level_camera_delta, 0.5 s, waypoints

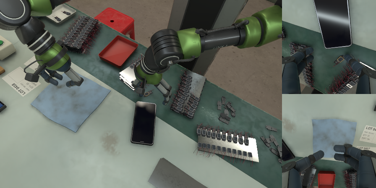R -190 495 345, 0 100 0, -93 0 36, 21, tips 0 -20 130, 12 19 130, -12 18 131. L 94 587 374, 27 96 -12, -87 29 39, 80, tips 0 50 146, 12 -48 147, -12 -48 147. Camera 621, 7 84 54, 100 -9 0

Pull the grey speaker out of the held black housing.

R500500500500500500501t500500500i500500500m500500500 L522501506500500500499t500501500i500500500m500500500
